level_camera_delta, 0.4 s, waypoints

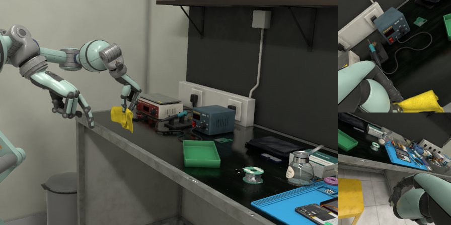R -240 268 946, 1 100 0, 99 -1 -10, 0, tips 33 78 94, 29 109 121, 5 40 64, -10 38 59. L -142 357 1510, -16 98 -10, -82 -18 -55, 0, tips 14 -35 126, 23 -49 125, 6 -51 126, -10 -43 55. Camera 460, 1 23 97, 100 -4 0

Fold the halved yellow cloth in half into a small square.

Rt500500500i500500500m500500500r500500500 L485500490498500503499t503480494i498508497m500508496r500500500
